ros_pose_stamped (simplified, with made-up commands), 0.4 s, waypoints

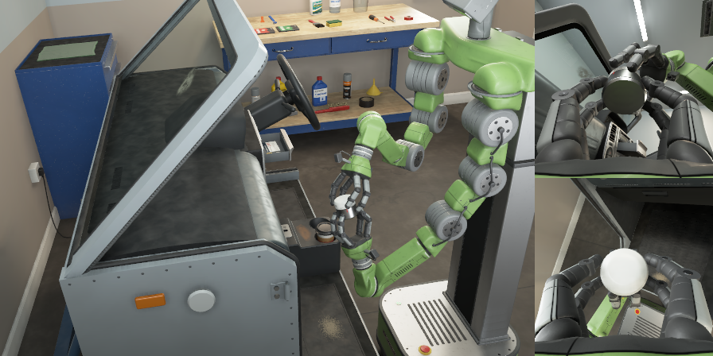R 459 122 572, 45 46 -77, 35 -88 -32, 56, tips 19 -36 146, 18 36 147, -18 38 146, -18 -38 146. L 454 129 546, 22 -25 94, -91 -40 11, 44, tips 19 30 146, 18 -29 146, -18 -30 146, -18 31 146. Camera 869 1418 1429, -12 -86 -49, -98 17 -5
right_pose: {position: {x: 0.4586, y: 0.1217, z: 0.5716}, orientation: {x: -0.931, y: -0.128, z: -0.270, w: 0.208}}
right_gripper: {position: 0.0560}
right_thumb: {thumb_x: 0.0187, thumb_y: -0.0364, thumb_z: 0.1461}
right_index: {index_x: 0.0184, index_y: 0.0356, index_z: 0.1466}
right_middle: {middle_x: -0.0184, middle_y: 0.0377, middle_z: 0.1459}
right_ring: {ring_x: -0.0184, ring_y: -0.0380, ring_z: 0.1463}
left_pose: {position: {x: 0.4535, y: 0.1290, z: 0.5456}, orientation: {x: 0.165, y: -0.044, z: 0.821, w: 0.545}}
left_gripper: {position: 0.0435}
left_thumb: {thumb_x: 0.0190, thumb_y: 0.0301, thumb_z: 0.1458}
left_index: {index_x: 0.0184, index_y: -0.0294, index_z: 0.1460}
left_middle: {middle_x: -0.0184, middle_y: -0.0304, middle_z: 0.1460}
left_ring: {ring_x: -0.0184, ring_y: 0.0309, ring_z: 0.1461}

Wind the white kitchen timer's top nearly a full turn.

right_pose: {position: {x: 0.4581, y: 0.1223, z: 0.5718}, orientation: {x: -0.934, y: -0.141, z: -0.257, w: 0.205}}
right_gripper: {position: 0.0694}
right_thumb: {thumb_x: 0.0187, thumb_y: -0.0445, thumb_z: 0.1461}
right_index: {index_x: 0.0184, index_y: 0.0439, index_z: 0.1466}
right_middle: {middle_x: -0.0184, middle_y: 0.0437, middle_z: 0.1459}
right_ring: {ring_x: -0.0184, ring_y: -0.0444, ring_z: 0.1463}
left_pose: {position: {x: 0.4536, y: 0.1289, z: 0.5463}, orientation: {x: 0.165, y: -0.044, z: 0.821, w: 0.545}}
left_gripper: {position: 0.0288}
left_thumb: {thumb_x: 0.0185, thumb_y: 0.0038, thumb_z: 0.1363}
left_index: {index_x: 0.0184, index_y: 0.0086, index_z: 0.1296}
left_middle: {middle_x: -0.0184, middle_y: 0.0087, middle_z: 0.1294}
left_ring: {ring_x: -0.0184, ring_y: -0.0080, ring_z: 0.1296}
